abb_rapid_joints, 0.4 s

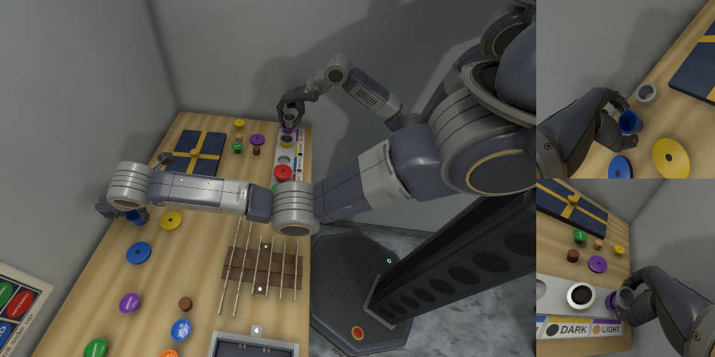R joints -4 16 -13 100 -2 -77 8, 508 -92 71, 2 0 -100, 98 17 2, 30, tips 16 25 124, 24 69 126, 7 69 125, -11 42 57, -22 41 52. L joints 24 43 14 55 8 -63 -28, 617 460 42, 2 0 -100, -98 -17 -2, 52, tips 15 -13 124, 24 -80 125, 7 -80 125, -10 -40 66, -21 -39 60. Torso joints 564. Base. Camera 162 528 595, 36 -53 -77, -80 -60 4
T_ROB_R: MoveAbsJ [-4.2,15.9,-12.8,99.9,-1.6,-77.5,7.6], vmax, fine, tool0;
T_ROB_R: g_MoveTo 29.6;
T_ROB_R: Set_thumb [15.8,24.5,124.1];
T_ROB_R: Set_index [23.5,69.1,125.9];
T_ROB_R: Set_middle [6.5,69.1,125.4];
T_ROB_R: Set_ring [-10.5,42.0,57.3];
T_ROB_R: Set_little [-21.9,41.4,52.1];
T_ROB_L: MoveAbsJ [23.6,43.1,13.8,55.0,7.6,-62.9,-28.1], vmax, fine, tool0;
T_ROB_L: g_MoveTo 52.1;
T_ROB_L: Set_thumb [15.1,-13.3,124.1];
T_ROB_L: Set_index [23.7,-80.5,125.2];
T_ROB_L: Set_middle [6.6,-80.2,124.9];
T_ROB_L: Set_ring [-9.8,-39.9,66.0];
T_ROB_L: Set_little [-21.1,-39.0,59.7];
Set_torso [564.5];
Set_base [0.0,0.0,0.0];

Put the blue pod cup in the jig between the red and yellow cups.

T_ROB_R: MoveAbsJ [-4.2,15.1,-12.8,99.0,-1.7,-75.9,7.6], vmax, fine, tool0;
T_ROB_R: g_MoveTo 14.6;
T_ROB_R: Set_thumb [16.3,31.5,122.6];
T_ROB_R: Set_index [23.2,65.1,125.3];
T_ROB_R: Set_middle [6.5,66.1,124.5];
T_ROB_R: Set_ring [-10.2,41.8,57.5];
T_ROB_R: Set_little [-21.6,41.4,52.1];
T_ROB_L: MoveAbsJ [23.7,42.4,13.9,54.0,8.0,-61.1,-28.7], vmax, fine, tool0;
T_ROB_L: g_MoveTo 43.1;
T_ROB_L: Set_thumb [15.0,-18.1,124.1];
T_ROB_L: Set_index [23.7,-77.2,125.2];
T_ROB_L: Set_middle [6.6,-77.0,124.9];
T_ROB_L: Set_ring [-9.8,-40.0,65.4];
T_ROB_L: Set_little [-21.0,-39.0,58.7];
